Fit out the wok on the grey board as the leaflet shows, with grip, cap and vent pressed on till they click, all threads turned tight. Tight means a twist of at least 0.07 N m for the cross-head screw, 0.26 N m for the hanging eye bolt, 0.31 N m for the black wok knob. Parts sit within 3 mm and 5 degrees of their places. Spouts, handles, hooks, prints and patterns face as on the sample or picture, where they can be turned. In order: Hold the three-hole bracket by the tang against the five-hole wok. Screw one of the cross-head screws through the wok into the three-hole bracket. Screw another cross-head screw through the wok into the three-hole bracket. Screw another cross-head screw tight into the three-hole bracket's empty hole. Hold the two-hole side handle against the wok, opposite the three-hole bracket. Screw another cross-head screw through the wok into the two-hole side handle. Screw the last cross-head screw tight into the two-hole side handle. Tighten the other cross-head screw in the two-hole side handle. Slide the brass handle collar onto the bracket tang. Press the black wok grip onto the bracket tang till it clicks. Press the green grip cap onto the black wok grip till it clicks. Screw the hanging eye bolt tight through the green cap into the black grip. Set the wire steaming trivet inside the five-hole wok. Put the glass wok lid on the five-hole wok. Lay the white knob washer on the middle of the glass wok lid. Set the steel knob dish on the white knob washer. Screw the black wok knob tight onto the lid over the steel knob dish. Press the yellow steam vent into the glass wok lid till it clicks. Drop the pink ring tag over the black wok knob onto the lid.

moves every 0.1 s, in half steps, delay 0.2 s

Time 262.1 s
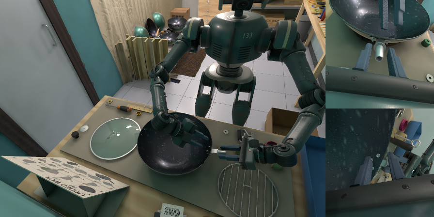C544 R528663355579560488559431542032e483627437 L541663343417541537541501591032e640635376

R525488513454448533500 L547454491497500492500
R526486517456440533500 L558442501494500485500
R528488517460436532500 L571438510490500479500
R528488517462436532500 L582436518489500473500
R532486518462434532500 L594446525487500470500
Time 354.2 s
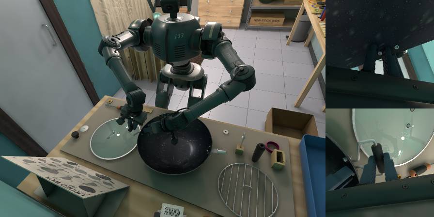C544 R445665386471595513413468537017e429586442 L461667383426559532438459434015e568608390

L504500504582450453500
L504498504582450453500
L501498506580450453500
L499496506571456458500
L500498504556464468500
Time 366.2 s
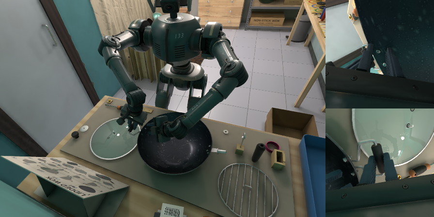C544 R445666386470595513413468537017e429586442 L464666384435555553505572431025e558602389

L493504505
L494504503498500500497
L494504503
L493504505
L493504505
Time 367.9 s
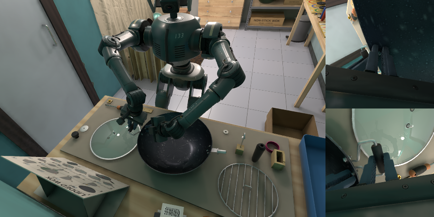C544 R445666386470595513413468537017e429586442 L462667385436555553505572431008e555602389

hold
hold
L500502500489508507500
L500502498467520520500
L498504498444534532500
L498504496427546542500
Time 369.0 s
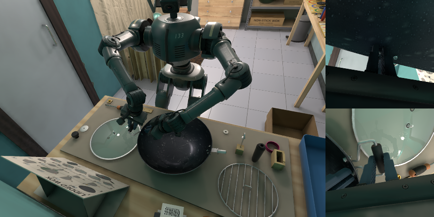C544 R445666387470595513413468537017e429586442 L461668384431562538450497414007e562604389

L496500500418554547500
L496500502416554548500
L496498504416554548500
L495498505418554547500
L495498507418554547500
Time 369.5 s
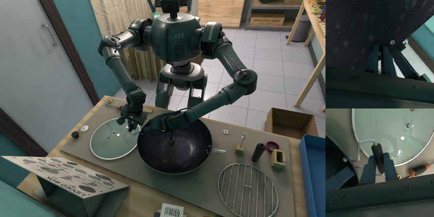C544 R445666387470595513413468537017e429586442 L460667382420554527440423476007e571614391

L497500508418554547500
L497500510418554547500
L497500510418556547500
L499502510418556549500e484548516
L499502510424550545500
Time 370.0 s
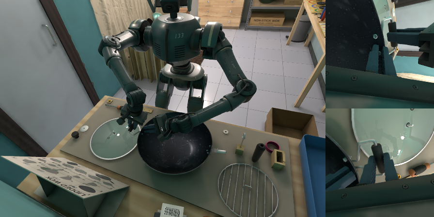C544 R445665387470595514413467537017e429586442 L460665383413539530486422561007e575630396

L499504510435542537500
L499506508455530525500
L499504512480518512497
hold
hold
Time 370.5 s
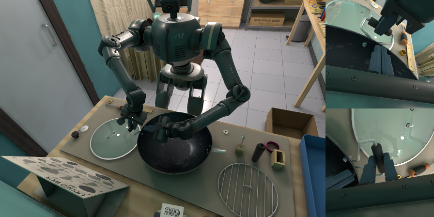C544 R445666387470595514413467537017e429586442 L460664383414532540532471590000e572639399

hold
R500500500500500500500 L500500500500500500500
hold
hold
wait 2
L506496497509496495526
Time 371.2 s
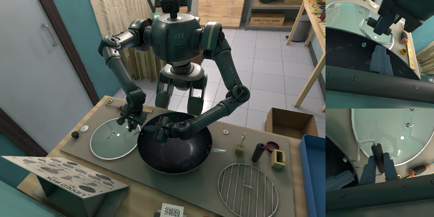C544 R445665387471595514413468537017e429586442 L460664383414532540533473591000e571639399

L511494493520490488500
L511496493543478473500
L506502497567464458500
L502504498580456451500
L502504498580454451500
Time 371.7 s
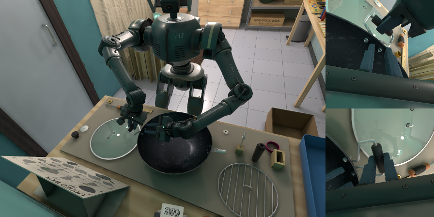C544 R445666387471595514413468537017e429586442 L462664382415535539517449584026e573637399

L500504498580452453500
L502504498580448455500
L502504498580446457500e502448484
L502504498577446459500
L502504496571450464500
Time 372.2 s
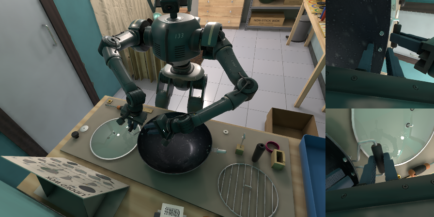C544 R445665387471595514413468537017e429586442 L462665382416545531460411522026e576627395

L502504498558458471500
L502502498534474482500
L500500500
hold
hold
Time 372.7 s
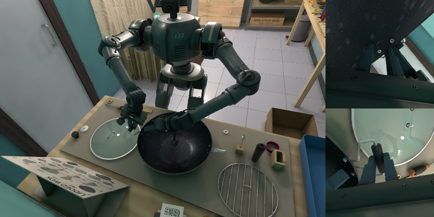C544 R445666387471595514413468537017e429586442 L463666382418552526442427463026e575616392

L498500502500500500496
L496502502
L492502503500500500496
L492504503500500500496
L491504505500500500496
L491504505500500500497
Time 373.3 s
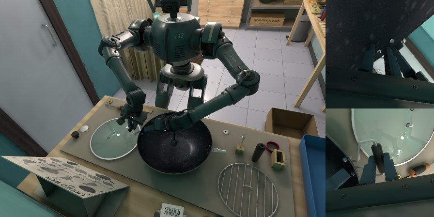C544 R445666387471595514413468537017e429586442 L462666382418551526442427463020e574616392

L493504505
L496504502
hold
hold
L498504502500500500495
hold
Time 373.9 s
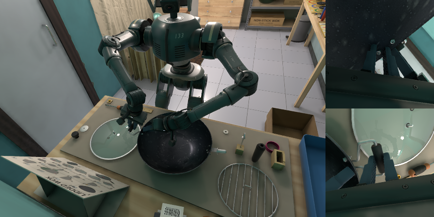C544 R445666387470595514413467537017e429586442 L460666383418551526442428462015e573616392

L496502502500500500497
hold
L498504502500500500497
hold
hold
hold
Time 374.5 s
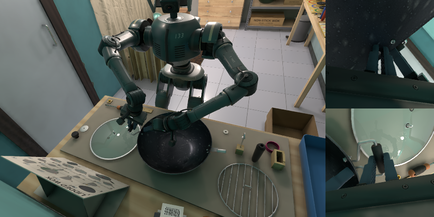C544 R445666387470595513413467537017e429586442 L460667383418551526442427462007e573617392

L498502502490506503500
L496502502475516511500
L496500502460526517500
L496500504449534522500
L496500504443538525500
L496500504438538527500
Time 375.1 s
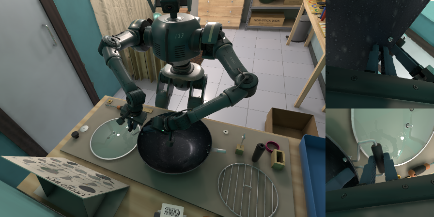C544 R445666387470595513413467537017e429586442 L460666383417550526446417486007e574619393

L495500505438538527500
L495500505438538527500
L495500505443534525500
L495502505449528524500
L497502506464520518500
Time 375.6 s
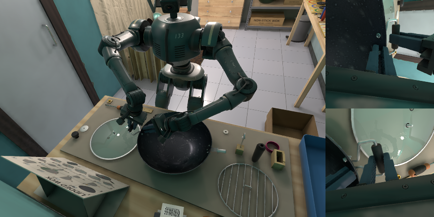C544 R445666387470595514413467537017e429586442 L459665383415545528472417548007e575627395

L497504506483510508500
hold
hold
L498504504500502500508
hold
hold
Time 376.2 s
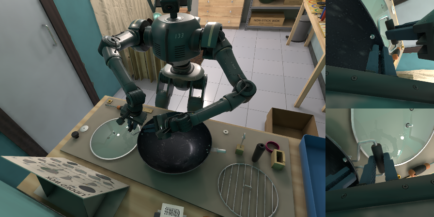C544 R445666387470595514413467537017e429586442 L459665383414542528486427567007e575631397

hold
L497500506509496495500
L497502506528484485500
L498502504547474477500
L500504502562466469500
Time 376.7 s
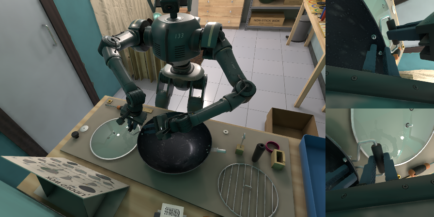C544 R445666387470595514413467537017e429586442 L459666383414543528484426565015e575631396

L500504500568460466500
L500504498569456464500
L502504502569456464500
L502504504569456464500e482452486
L502504504564460465500
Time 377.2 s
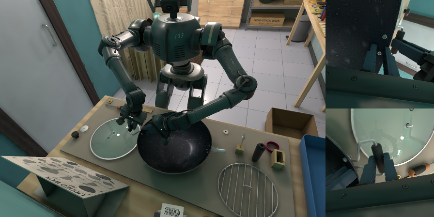C544 R445666387470595514413467537017e429586442 L459666382418550527451414510015e574622393

L502504502556466470500
L500502502539476478500
hold
L498498504504498498500
hold
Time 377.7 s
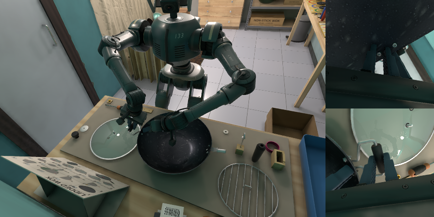C544 R445666387470595514413467537017e429586442 L460667383424558529436441451015e569613391

hold
L498498504500502500496
L498496504
L497496506500500502496
L498498504498502504497
L496498504482512512500
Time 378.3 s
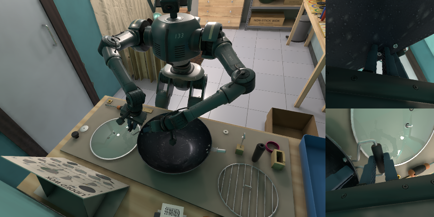C544 R444665387470594514413467537017e429586442 L460667383425558530436443449011e569612391

L496498502463524522497
L496498502446534532500
L494498501435542537500
L494496503431544540500
L494496503431544542500
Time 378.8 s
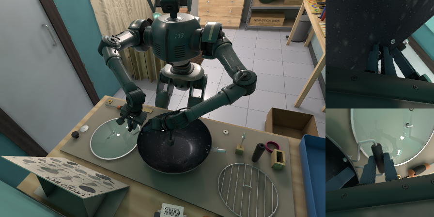C544 R444666387470595514413467537017e429586442 L460667383421554528439425473007e572616392

L495496505431546542500
L495496505431544540500
L495496505439540537500
L495498507452532531500
L497500506472520519500
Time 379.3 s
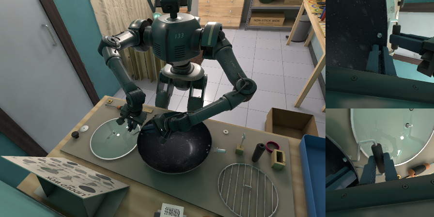C544 R444666387470594514413467537017e429586442 L459665383415543529472415544007e575629396

L497500506
hold
L497500506498502504500
hold
hold
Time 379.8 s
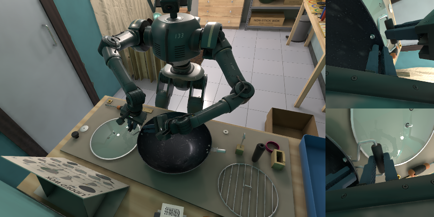C544 R444666387470594514413467537017e429586442 L459665383414539532490425565007e574633397

L497500506500502502508
hold
hold
hold
L495500505502500500500
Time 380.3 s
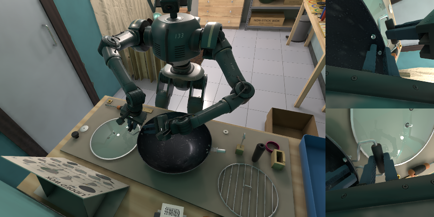C544 R444666387470594514413467537017e429586442 L459665383413538531490425565015e574634397

L498500504519490490500
L498502504541476477500
L498502502560464467500
L502504502571456460500e494446479
L504506502577454459500
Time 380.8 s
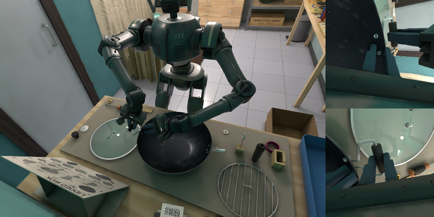C544 R444666387470594514413467537017e429586442 L459665383414542529475415547016e575631396

L502506498575452462500
L502506500568456470500
L504506504555464476500
L501504506532480486500
L501500508
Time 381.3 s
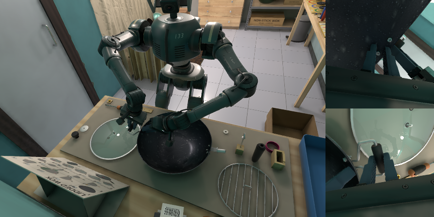C544 R444666387470594514413467537017e429586442 L459666382418551525444422473015e573619392

L499500508504502500500
hold
hold
L499500506500502500495
hold
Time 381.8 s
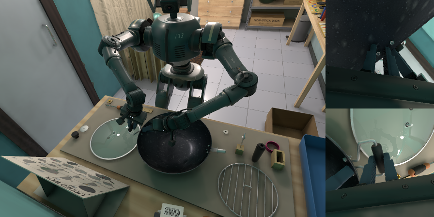C544 R445666387470594514413467537017e429586442 L460667382418551526443427462015e573617392

L497498506500502500497
hold
L497500506500502502497
hold
hold
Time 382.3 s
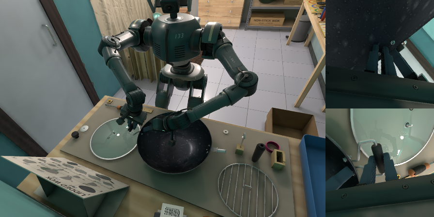C544 R445666387470594514413467537017e429586442 L460667383419552526442428462007e573617392

hold
L497500506498504502500
L495498505485512508500
L495498505468524516500
L495496505453532523500
L495496507443538525500
L495496507438540527500
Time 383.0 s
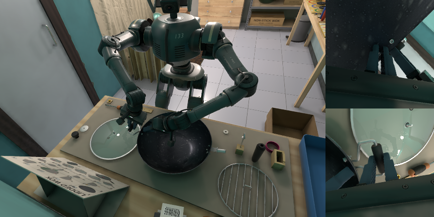C544 R445666387470594514413467537017e429586442 L460667383418551526444421475007e573619393

L495498507436542529500
L495498507436540529500
L495498509438538529500
L497498510445534526500
L497500510455528521500
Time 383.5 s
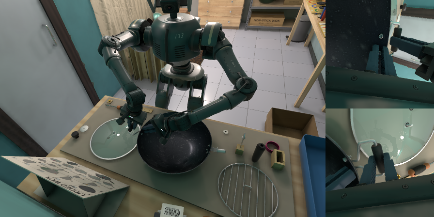C544 R444666387470594514413467537017e429586442 L459665383415546527465414536007e575627395

L497502508472518513500
hold
L497502506496504504500
hold
hold
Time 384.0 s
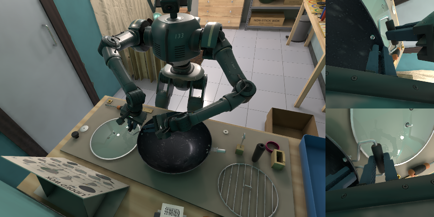C544 R444666387470595514413467537017e429586442 L459665383414543528485427566007e575631396

L497502506500502502508
hold
hold
hold
L497500508502500498500
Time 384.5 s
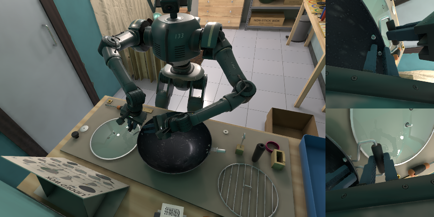C544 R444666387470594514413467537017e429586442 L459665383414542528485427567015e575632397

L497500506519490490500
L499500506541478479500
L500502504560466469500e494460485
L500506502573458464500
L500506498577454465500
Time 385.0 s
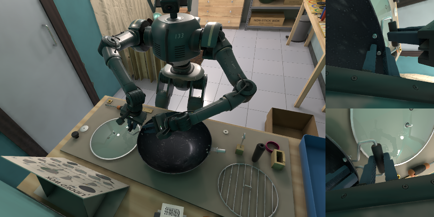C544 R444666387471595514413467537017e429586442 L459665383415545527475419554015e575629396

L500504498576452467500
L500504502568456472500
L500504502555462480500
L500502504533478490500
hold
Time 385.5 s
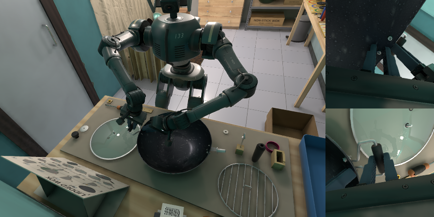C544 R444665387470594514413467537017e429586442 L459667383419552527443420479015e573619392

hold
L497498506500502500494
hold
L495498505500502502497
hold
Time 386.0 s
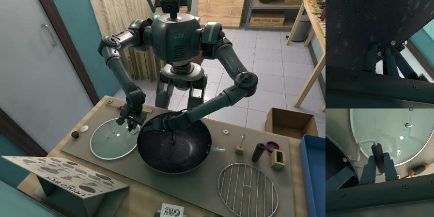C544 R444666387470594514413467537017e429586442 L460667383418552526442428462010e573618392

L498500502500500500497
hold
hold
hold
L498500502498504504500
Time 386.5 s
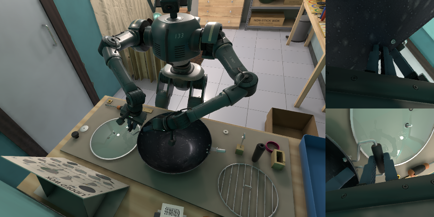C544 R444666387470594514413467537017e429586442 L460667383419552526442428462006e573618392

L496498502485512508500
L496498502470520515500
L496498502455528521500
L496498502447534524500
L496498504443536525500
L496498504442536527500
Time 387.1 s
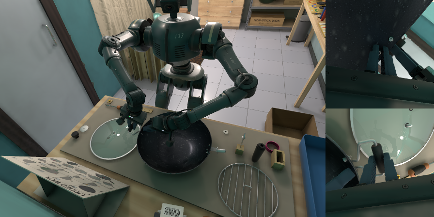C544 R444666387470594514413467537017e429586442 L459666383417550527445418484007e574621393

L496498504447532524500
L496498504457526519500
L496498504475516511500
L496500504487508507500
hold
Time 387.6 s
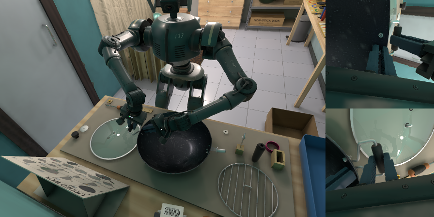C544 R444666387470594514413467537017e429586442 L459666383415546528465413535007e575627395

hold
L498500504498502502508
hold
hold
hold
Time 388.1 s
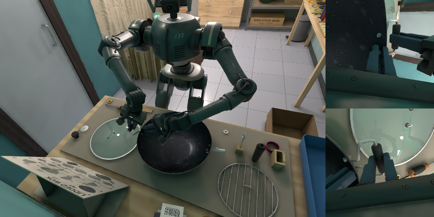C544 R444666387470594514413467537017e429586442 L459665383415545528468414540011e575628395

L500500500502498498500
L500502498521488488500e495478491
L500504498543474479500
L502504496560462469500
L502504496570454466500
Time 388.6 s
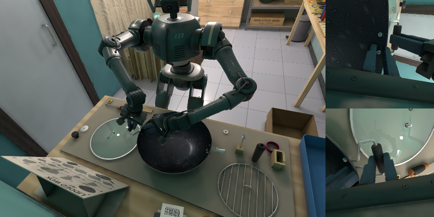C544 R444666387470594514413466537017e429586442 L459666383416547528461413530015e574627395

L502506498568456470500
L502504502557462478500
L502502504534478488500
hold
hold
